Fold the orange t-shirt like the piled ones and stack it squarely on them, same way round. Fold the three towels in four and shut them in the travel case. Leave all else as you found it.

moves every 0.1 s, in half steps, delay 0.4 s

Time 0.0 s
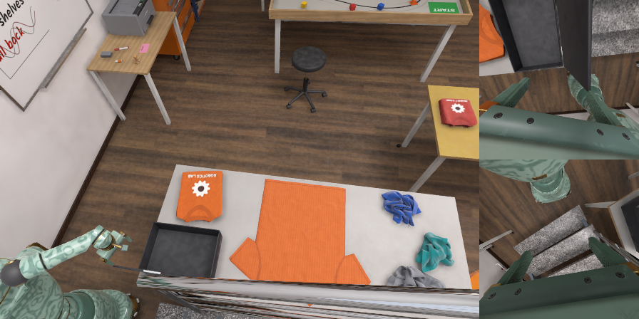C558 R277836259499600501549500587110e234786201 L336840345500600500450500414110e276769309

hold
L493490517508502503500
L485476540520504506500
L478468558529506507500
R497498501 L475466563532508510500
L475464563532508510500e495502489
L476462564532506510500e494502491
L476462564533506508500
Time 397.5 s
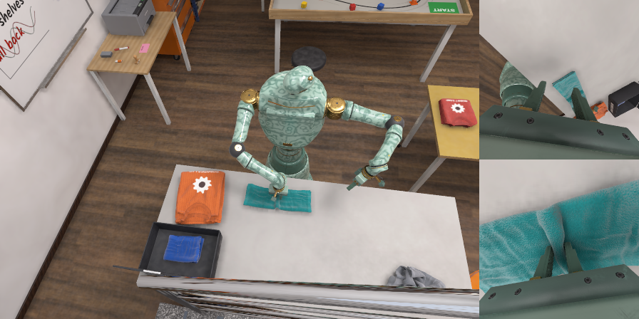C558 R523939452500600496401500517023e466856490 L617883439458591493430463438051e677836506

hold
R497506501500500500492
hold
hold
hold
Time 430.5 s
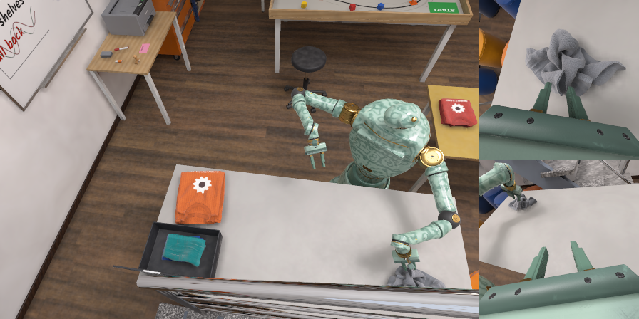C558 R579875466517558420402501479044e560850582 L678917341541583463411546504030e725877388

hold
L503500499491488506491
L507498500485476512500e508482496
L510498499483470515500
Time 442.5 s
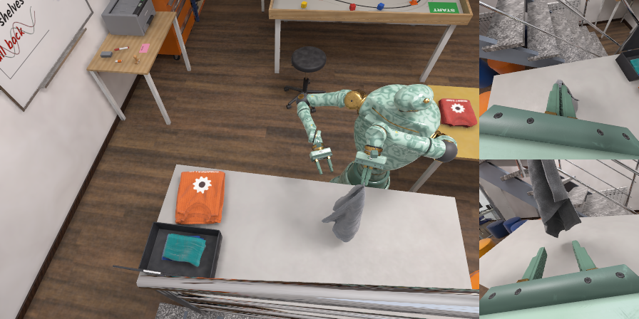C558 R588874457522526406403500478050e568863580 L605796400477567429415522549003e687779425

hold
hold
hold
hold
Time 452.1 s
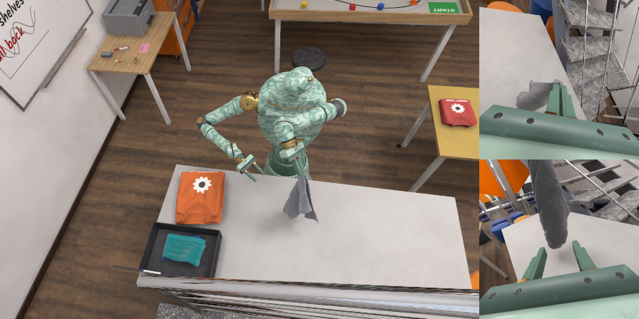C558 R497874454569526432430500429050e414863547 L542796414532567433429470436003e585776486

hold
hold
hold
hold
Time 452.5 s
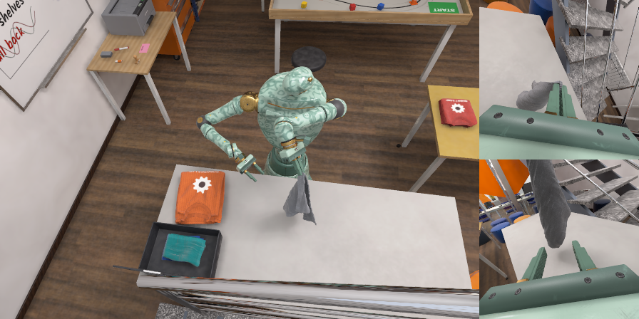C558 R497874454569526432430500429050e414863547 L542796414532567433429470436003e585776486

hold
hold
hold
hold
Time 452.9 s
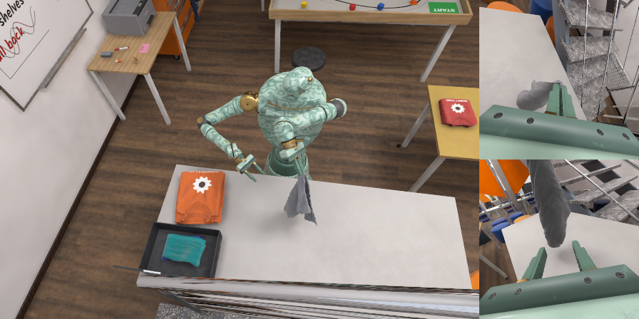C558 R497874454569526432430500429050e414863547 L542796414532567433429470436003e585776486

hold
hold
R502512482500490500500
R504526462500480500500
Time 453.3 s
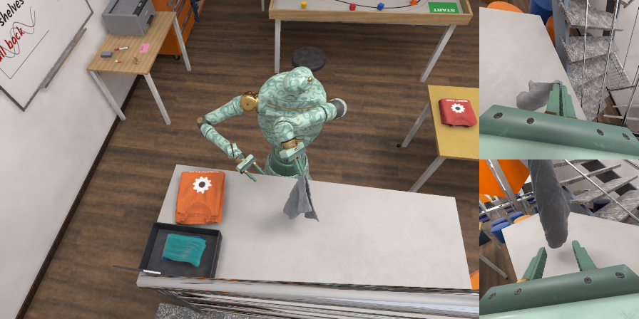C558 R497874454569526432430500429050e414863547 L542796414532567433429470436003e585776486

R503530449500474500500
R505530450500474500500
R505526453498474499500
R504528455498474499500
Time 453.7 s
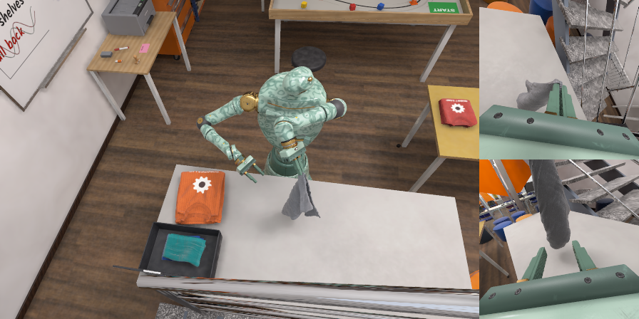C558 R497876451572526436433500426050e414863546 L542796414532567433429469436003e585776486

R502528453498474499500
R504530452500476500500
R505530453500476500500
R505530453499476502500
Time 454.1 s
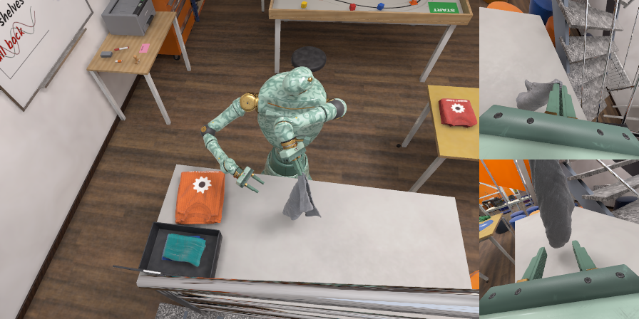C558 R498882440583525450448501414050e420869535 L542796414532567433429470436003e585776486

R504530452499474502500
R504530452500476500500
R503528456500478500500
R502526461500480500500
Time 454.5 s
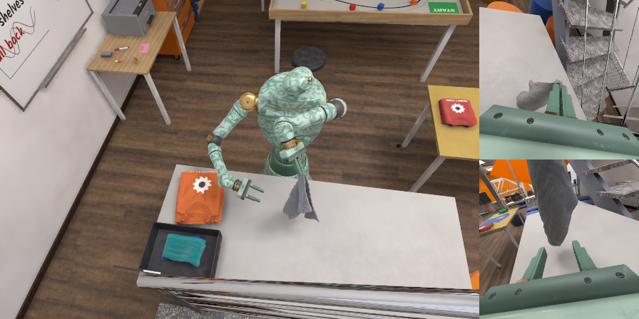C558 R499888430591524467466501406050e429874521 L542796414532567433429470436003e585776486

R501518469500486500500
hold
R499504497501498503500
hold
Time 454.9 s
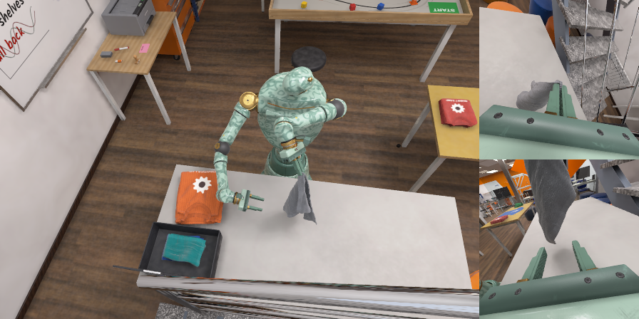C558 R500894421596524483483500401050e443870504 L542796413532567433429470436003e585776486

hold
hold
hold
R499498502 L501498503500510500500
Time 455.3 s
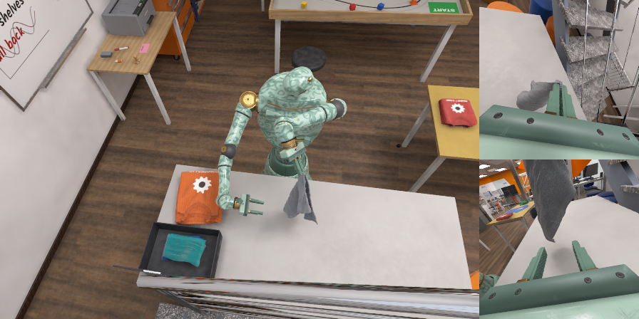C558 R500896418596524488488500401050e453865494 L542796414532567433429470436003e585776486

L501498503500520500500
L502498504500524500500
L503498502500526500500
L499500502500526500500
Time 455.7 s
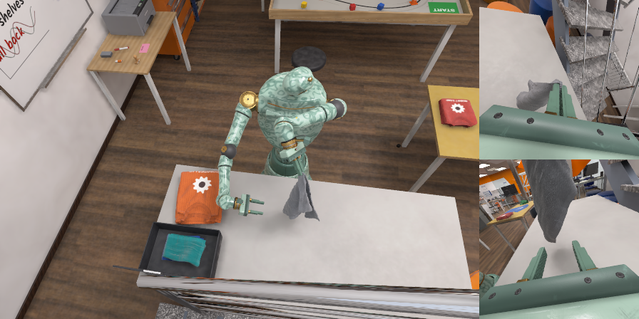C558 R500896418596524488488500401050e453865494 L542796414532567433429470437003e585776486

L499500502502526501500
L501500503502526501500
L501498503499526502500
L501498503499526502500
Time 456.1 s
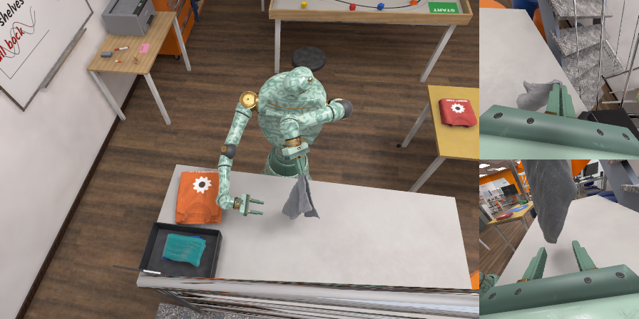C558 R500896418596524488488500401050e453865494 L542796414519567428419470451003e594775485

L502498501500526500500
L502500501500526500500
L501500503500526500500
L501498503500526500500
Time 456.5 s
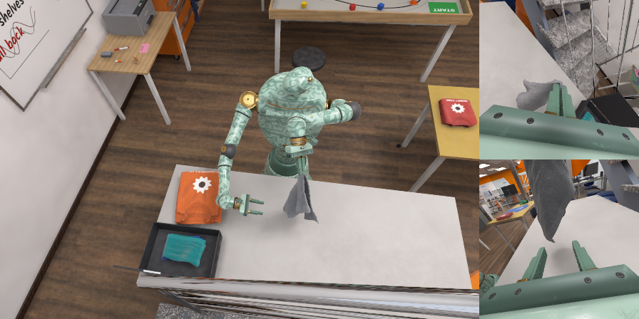C558 R500896418596524488488500401050e453865494 L542796414505567426411469466003e603776482

L501498503500526500500
L501500503500526500500
L501500503500526500500
L502500501500526500500
